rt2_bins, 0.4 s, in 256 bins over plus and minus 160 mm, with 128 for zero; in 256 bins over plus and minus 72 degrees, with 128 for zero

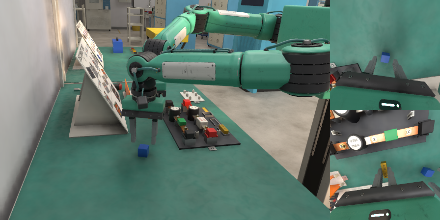R 689 11 870, 0 0 -100, 1 100 0, 15. L 753 174 857, -1 1 -100, 93 -37 -1, 48. Base. Camera 863 861 1229, -22 -90 -38, -97 22 4

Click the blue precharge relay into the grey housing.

0 69 125 138 128 128 179 254 128 128 128 128 128 128 144 128 128 128
